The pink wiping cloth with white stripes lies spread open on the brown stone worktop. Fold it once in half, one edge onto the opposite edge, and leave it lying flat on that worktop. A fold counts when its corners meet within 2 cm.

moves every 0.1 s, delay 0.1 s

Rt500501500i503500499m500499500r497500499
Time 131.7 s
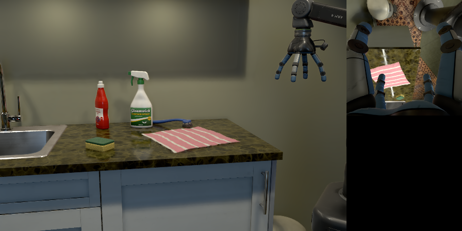C512 R622528565500600500443500417150t500414647i586500647m500586647r414500647e680499502

Rt500504500i517500491m500494501r483500491
Rt500525507i519500490m500479506r481500490
Rt500534507i518500489m500479505r482500489
Rt500534505i515500489m500478504r485500489
Rt500521500i511500490m500478501r489500490
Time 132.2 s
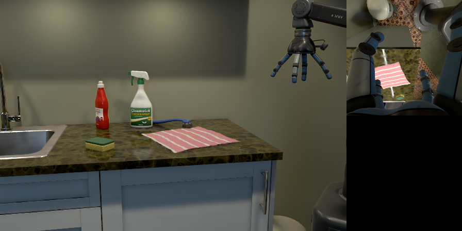C512 R622528565500600500444500417100t500448654i608500634m500563652r392500634e680499502

Rt500512498m500478500
Rt500508498m500479499
Rt500509496m500483497
Rt500511495m500488497
Rt500510496m500492497
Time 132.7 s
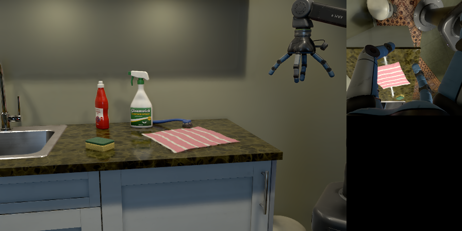C512 R622528565500600500444500417055t500465650i612500630m500536651r388500630e680499502

Rm500493497
Rt500502499
hold
Rm500499499
R494502500500498500500
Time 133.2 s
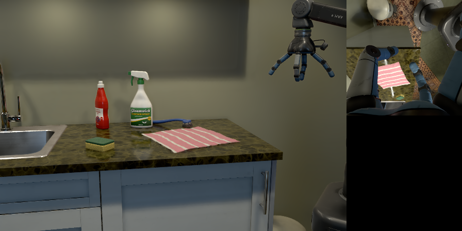C512 R622528565500600500444500417039t500472647i612500630m500528647r388500630e680499502

R485505501500496500500
R473510502500492500500
R463515503500489500500
R456520503500484500500
R452524504500481500500
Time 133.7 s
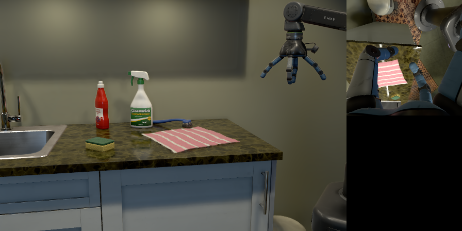C512 R613532565500600500452500412039t500472647i612500630m500527647r388500630e677499505

R452527504500479500500
R454528504500478500500
R457529503500478501500
R459529503501478501500
R461530503501478501500
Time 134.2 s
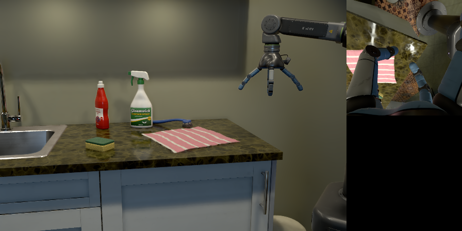C512 R591545567500600499485499401039t500472647i612500630m500527647r388500630e666502518

R462531503501478500500
R463532503500478500500
R463534503500478500500
R462536503500478501500
R462539503500478501500
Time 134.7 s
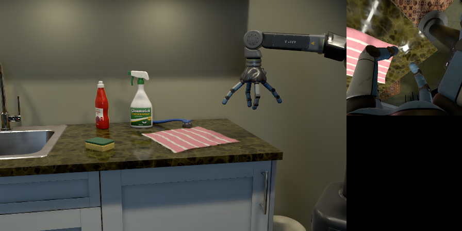C512 R577557568500600500514500401039t500472647i612500630m500527647r388500630e659507527

R463541503500479501500
R465541503500481500500
R470538502500484500500
R475533502500488500500
R484524501501492501500
